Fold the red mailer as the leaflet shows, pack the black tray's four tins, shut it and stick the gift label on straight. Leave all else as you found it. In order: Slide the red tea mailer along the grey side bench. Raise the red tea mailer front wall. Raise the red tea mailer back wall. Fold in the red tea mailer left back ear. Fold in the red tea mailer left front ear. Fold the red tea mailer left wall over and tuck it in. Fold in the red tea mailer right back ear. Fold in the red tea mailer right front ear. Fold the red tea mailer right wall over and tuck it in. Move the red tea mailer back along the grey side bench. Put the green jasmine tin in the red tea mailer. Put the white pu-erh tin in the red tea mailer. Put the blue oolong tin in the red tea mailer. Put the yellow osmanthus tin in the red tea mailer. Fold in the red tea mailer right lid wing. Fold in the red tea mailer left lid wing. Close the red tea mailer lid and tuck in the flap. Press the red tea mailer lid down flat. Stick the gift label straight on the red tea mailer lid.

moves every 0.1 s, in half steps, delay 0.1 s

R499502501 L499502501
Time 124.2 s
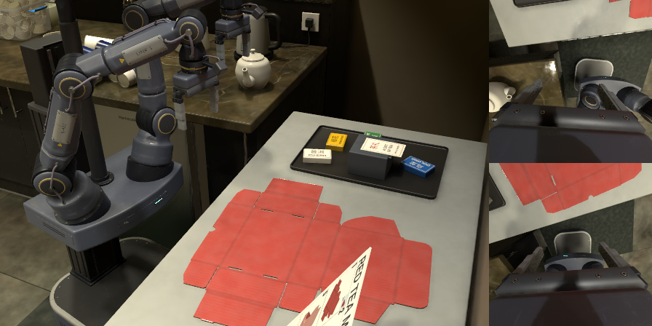C531 R466641535500600500440500420110e393612538 L487633620500600500440500420110e416603638

R499498501 L499498501
R497486500e500486500 L497486500e500486500
R499472499e500468500 L499472499e500468500
R499458499e500456500 L499458499e500456500
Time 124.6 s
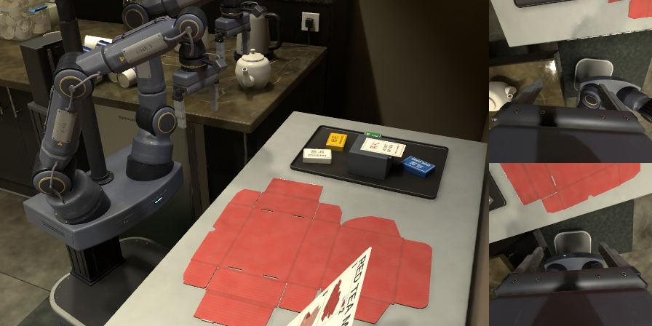C531 R466639535500600500440500420110e393611538 L487631620500600500440500420110e416602639

R499450501e504458501 L499450501e504456501
R499450501e504458501 L499450501e504456501
R499454501e504458501 L499454501e503456503
R499458499e501456501 L499458499e501456501
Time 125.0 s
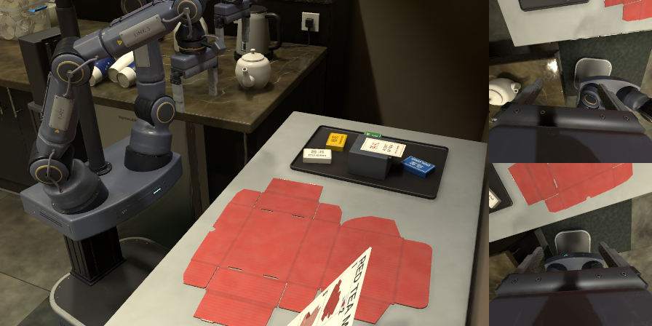C531 R466628535500600500440500420110e394602538 L487621620500600500440500420110e417593639

R497458500e501458501 L497458500e500458500
R499460501e500458500 L497458500e500458500
R499462501e500460500 L499462501e500458500
R500460500e500458500 L500460500e500458500
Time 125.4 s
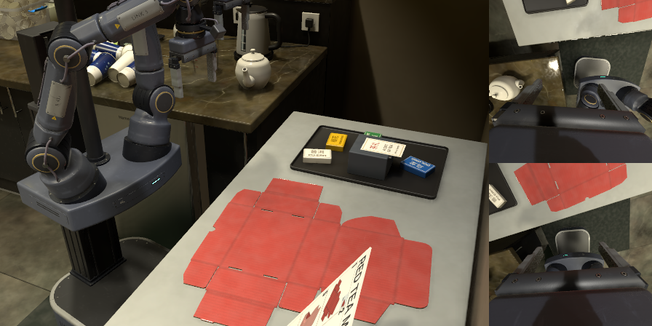C531 R466619535500600500440500420110e394593538 L487611620500600500440500420110e417584639

R497460500e500456500 L500460500e500456500
R497466500e496456499 L497466500e497458500
R497476500e494458497 L497476500e494460497
R499490501
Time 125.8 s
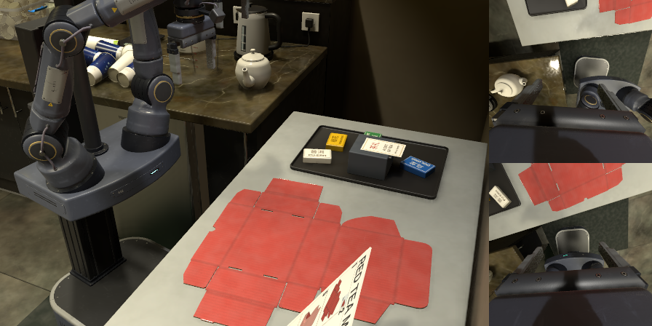C531 R466611535500600500440500420110e394584538 L487603620500600500440500420110e417575639

hold
hold
R499500499
L499500501
B500499501
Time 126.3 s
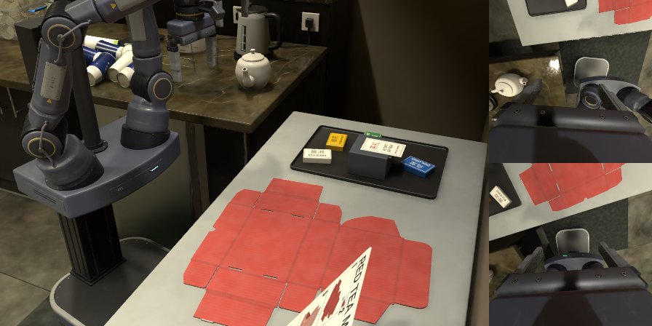C531 R466610535500600500440500420110e393581538 L487603620500600500440500420110e416572638

B502493505
B506480512
B512466521
B516454528
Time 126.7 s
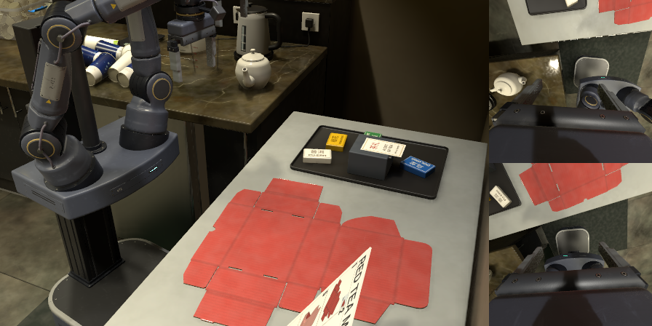C531 R466610534500600500442500419110e393581535 L486603619500600499441499419110e414572636

R497502497 B518447534
B519443536
B520443537
B519446534
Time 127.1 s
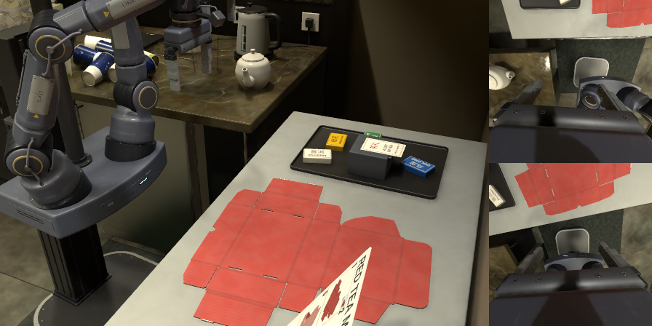C531 R465610519500600500451500413110e393581509 L476603606500600499450500413110e402572612

B515456528
B511467521
B507480513
hold
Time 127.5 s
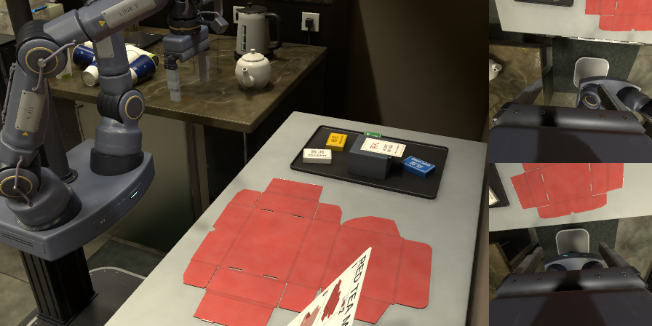C531 R466610508500600500457500410110e394581497 L470603596500600500457500410110e397572600

hold
hold
hold
hold
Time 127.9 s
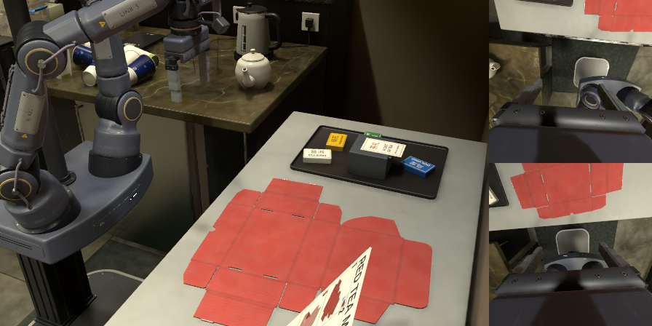C531 R466610508500600500458500409110e395581495 L470603595500600500458500409110e397572599

hold
hold
L500502500
L504502501496500499500
L513502504490500496500e506502522
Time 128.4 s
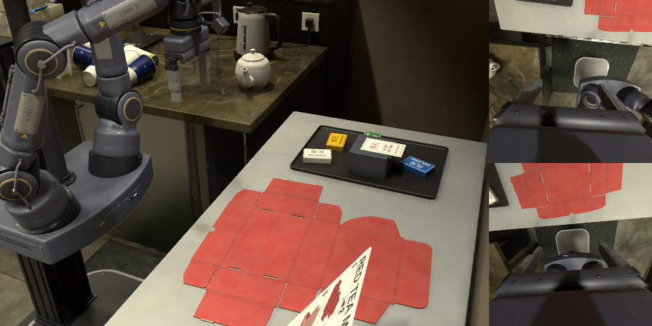C531 R466610507500600500458500409110e395581495 L470603595500600499457500410110e397572599

L523504508487500493500e511502538
L533508509481500494500e519504547
L543512507477500492500e529508554
L554516504473500494500e539512561
